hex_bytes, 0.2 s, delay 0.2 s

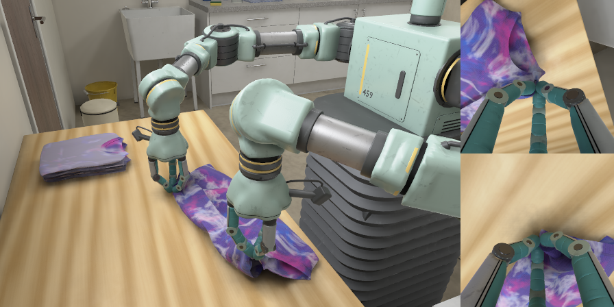R -143 492 724, 0 100 0, 87 0 50, 3, tips 0 -4 148, 11 7 147, -10 6 147. L 41 420 438, 0 100 0, 36 0 -93, 0, tips 0 6 148, 8 -7 147, -7 0 146. Base. Camera 509, 0 49 87, 100 0 0

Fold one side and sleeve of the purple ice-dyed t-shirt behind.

8038066EF7FF8007F2D188008008008008008008008008008217F27C47FD8067B1D35800800800800800800800800800800800800
